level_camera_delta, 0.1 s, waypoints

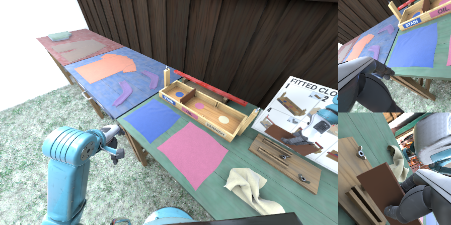R 521 477 269, -24 94 24, -72 0 -70, 2, tips 15 37 124, 21 54 126, 4 54 126. L -194 432 218, 0 100 -3, 8 -3 -100, 96, tips 15 12 123, 21 -106 124, 4 -106 125. Base. Head -5 48. Camera 1370, 0 74 67, 100 0 0

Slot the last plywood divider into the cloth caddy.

R498500501500500500498t500509497i500496498m500497498 L500500500 B500500500
